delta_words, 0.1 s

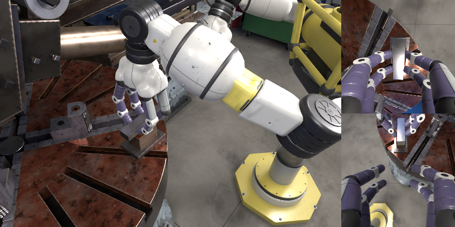R 69 586 787, -41 77 -50, -78 0 63, 84, tips 29 -55 234, 29 55 234, -29 55 235, -29 -55 234. L -107 607 601, -10 99 -1, 76 7 -64, 33, tips 30 31 234, 29 -28 235, -29 -28 234, -29 30 234. Camera 725, -1 70 72, 100 1 0

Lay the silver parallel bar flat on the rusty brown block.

R right 0 open 1t500499500i500500500m500500500r500499500 L right 1 down 7 ccw 1 close 15t500469487i500541480m500542480r500456480
